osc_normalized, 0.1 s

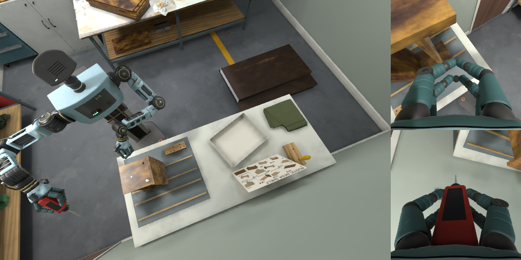R 463 -439 511, 74 -6 -67, 8 100 0, 35, tips 19 -27 129, 19 24 130, -19 25 130, -19 -24 130. L 391 -98 303, 37 -48 -80, -81 -58 -3, 0, tips 19 7 130, 19 -6 130, -19 -12 132, -19 14 131. Base. Camera 876 147 1335, -27 20 -94, 67 74 -4

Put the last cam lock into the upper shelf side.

[0.000, 0.000, 0.000, 0.000, 0.000, 0.000, 0.64, 0.000, 0.000, 0.000, 0.000, 0.000, 0.000, 0.000, 0.000, 0.000, 0.000, 0.000, 0.000, 0.023, 0.036, 0.131, 0.004, 0.001, 0.007, 1.00, 0.000, 0.000, 0.000, 0.000, 0.000, 0.000, 0.000, 0.000, 0.000, 0.000, 0.000, 0.000, 0.000, 0.000, 0.000]
